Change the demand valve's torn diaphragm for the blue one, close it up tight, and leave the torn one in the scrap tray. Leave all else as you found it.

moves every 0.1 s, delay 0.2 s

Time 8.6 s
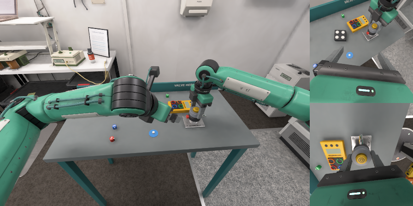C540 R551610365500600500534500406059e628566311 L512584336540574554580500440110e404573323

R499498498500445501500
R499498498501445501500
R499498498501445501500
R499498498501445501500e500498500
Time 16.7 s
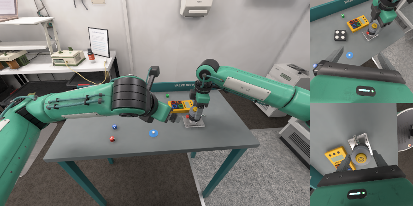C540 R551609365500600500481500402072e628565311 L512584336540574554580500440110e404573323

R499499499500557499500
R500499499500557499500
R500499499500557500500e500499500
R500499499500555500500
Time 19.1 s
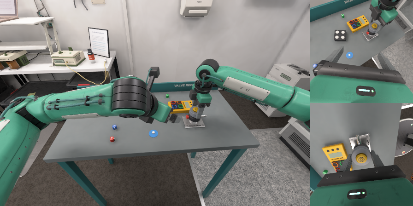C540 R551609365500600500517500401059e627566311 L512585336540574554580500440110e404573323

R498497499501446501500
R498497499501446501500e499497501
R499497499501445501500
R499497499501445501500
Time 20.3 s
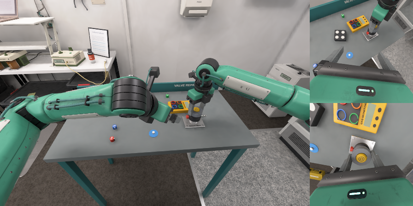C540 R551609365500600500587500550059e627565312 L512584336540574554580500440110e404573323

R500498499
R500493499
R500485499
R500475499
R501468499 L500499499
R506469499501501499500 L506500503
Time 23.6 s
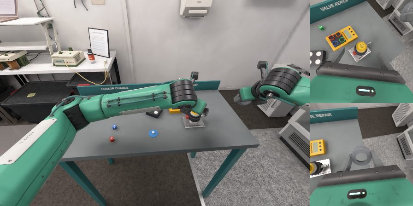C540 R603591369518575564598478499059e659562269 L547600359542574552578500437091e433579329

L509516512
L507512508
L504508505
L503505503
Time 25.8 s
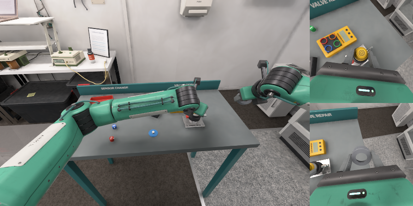C540 R602590369518575564598478499059e659561268 L553609365542574552578500437043e438583328

L484483498
L474493498
L463503497
L456511497
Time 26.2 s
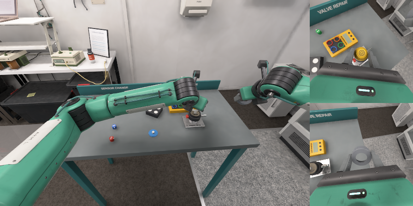C540 R602590369518575564598478499059e659561268 L550602365542574552578500437043e435579329

L456518497
L461523497
L471529497
L479533498
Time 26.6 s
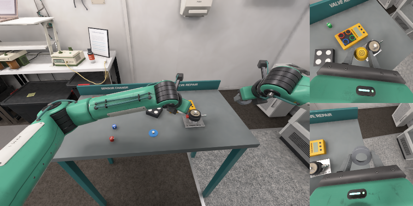C540 R603590369518575564598478499059e659561268 L533606364543574552578500437043e419582326

L488532499
L494526499
L498519499e498515494
L499512500
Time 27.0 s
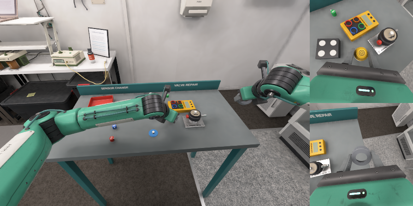C540 R603590369518575564598478499059e659561268 L524618364542574552578500437043e410589321

L500508499
R499499499 L500505499
L499502499
hold
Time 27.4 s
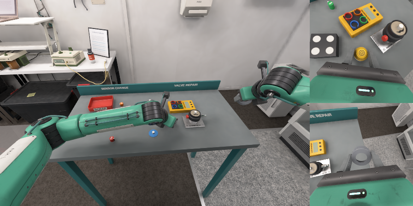C540 R603590369518575564598478499059e659561268 L524625364542574552578500437043e409594320

hold
L499500499500500500521
hold
hold
L499498500
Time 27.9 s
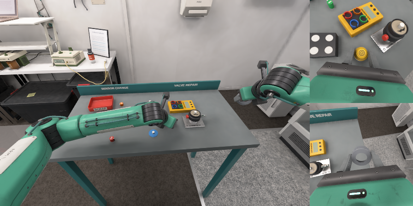C540 R603590369518575564598478499059e659562268 L524626364543574552578500437046e409594320

hold
hold
hold
hold
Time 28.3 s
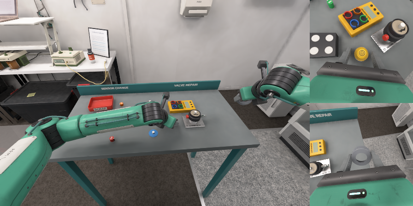C540 R603590369518575564598478499059e659562268 L524626364543574552578500437064e409594320

L499491498
L500482498
L504471498
L510464496
L519459493
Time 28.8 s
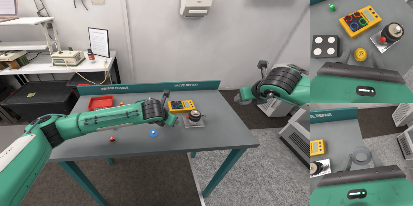C540 R603590369518575564598478499059e659562268 L524623364543574552578500437064e409593320

L527459491
L530464491
L529471492
L526481492
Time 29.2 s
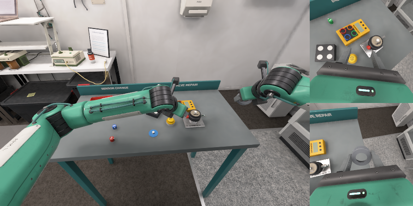C540 R603590369518575564598478499059e659562268 L533605361542574552578500437064e417584325

L522490493
L516498495
L511501497
L506502497
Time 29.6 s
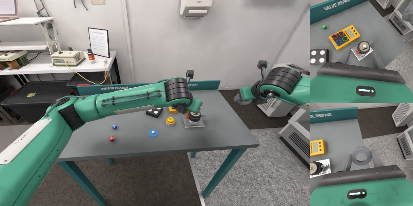C540 R603590369518575564598478499059e659562268 L544599358542574552578500437064e429579329

L503501497
hold
hold
hold
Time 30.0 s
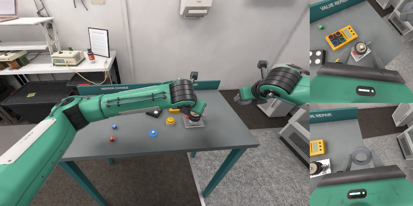C540 R603590369518575564598478499059e659562268 L547600358542574552578500437064e432579329

L502504503500500500460
L506510507
L509515511
L510518512
L509516511
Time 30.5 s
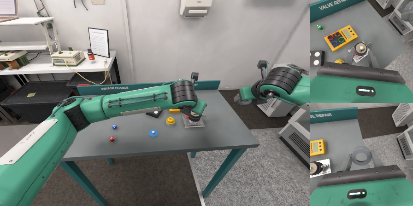C540 R603590369518575564598478499059e659562268 L548602360542574552578500437030e434580329

L507512508
L504507505
L502505503
hold
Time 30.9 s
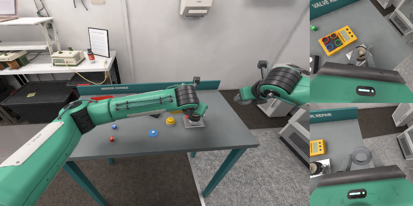C540 R603590369518575564598478499059e659561268 L552608364542574552578500437024e437583328

L500500500
hold
L499499499501500500483
hold
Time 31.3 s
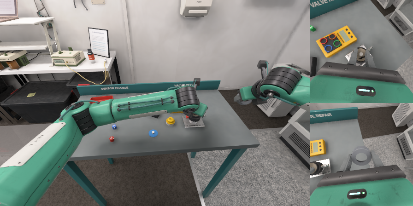C540 R603590369518575564598478499059e659561268 L553610365542574552578500437024e438583328

hold
hold
hold
L499498499500500500496
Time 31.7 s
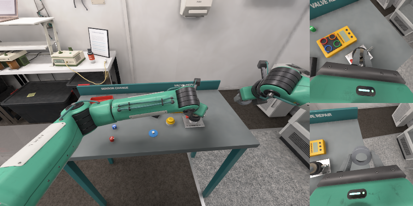C540 R603590369518575564598478499059e659562268 L553610365542574553578501437010e438583328

hold
L499499499500500499504
hold
L499499499500500500500
hold
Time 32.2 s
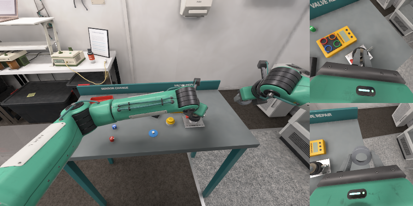C540 R603590369518575564598478499059e659562268 L553610365543574552578500437009e438583328

hold
hold
L499491499
L498484499e501496501
L491479501
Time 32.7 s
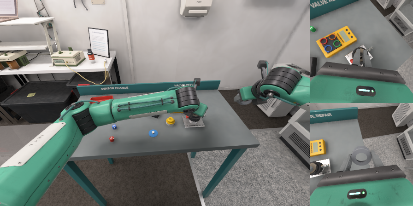C540 R603590369518575564598478499059e659562268 L553610365542574552578500437009e438583328

L482480503
L466486508500498500500
L452495512499497500500
L440500516499495500500
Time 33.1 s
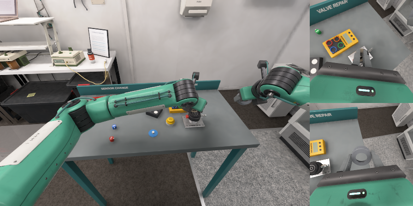C540 R602590369518575564598478499059e658561268 L549603366542574552578500437009e435580329

L434501517499493500500
L432502518499491500500
L432502518500490501500
L432501518500490501500
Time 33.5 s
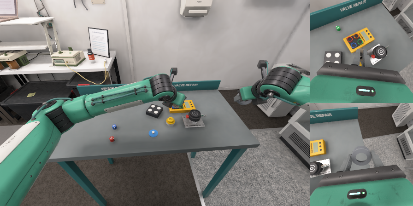C540 R603590369518575564598478499059e659561268 L527602373539574554582500442009e416580326

L431501518500489500500
L431501518500489500500
L431502518500489500500
L432501518500489500500
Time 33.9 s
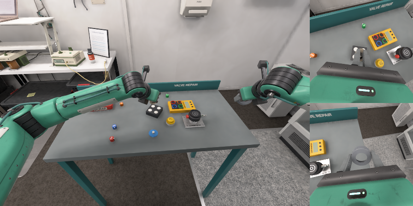C540 R603590369518575564598478499059e659561268 L498603381530575559589500455009e395580318

L432501518500489500500
L432501518501489500500
L432501518501490500500
L433503517501491500500
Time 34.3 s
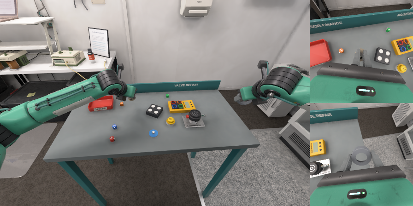C540 R603590369518575564598478499059e659561268 L470604388520575563595500470009e379579308

L435505516501493500500
L443509515501495500500
L452511513501496500500
L463514509
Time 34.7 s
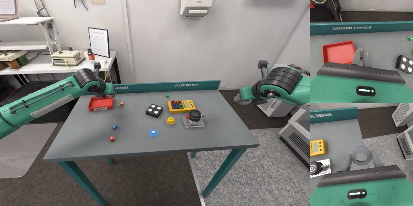C540 R603590369518575564598478499059e659562268 L443606396512574566598500482009e368579297

L472514506
L481512504
L489508502
L495504501
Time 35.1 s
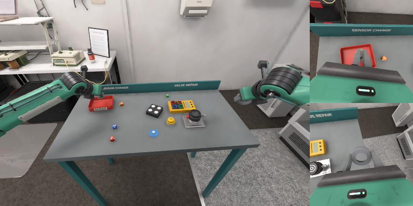C540 R603590369518575564598478499059e659562268 L426612401510574567599500485009e363579291

hold
L500499499
hold
hold
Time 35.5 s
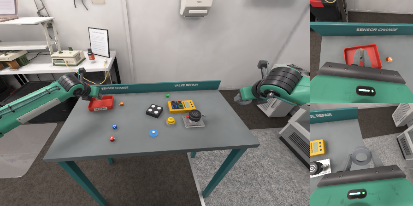C540 R603590369518575564598478499059e659561268 L423615401510574567599500485009e362580290

hold
hold
hold
L501499499
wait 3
L500505498
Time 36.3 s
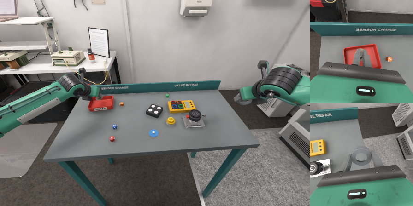C540 R603590369518575564598478499059e659562268 L423614401510574567599500485009e362580290

L501511497
L502516496
L502517497
L501515498
L500510499
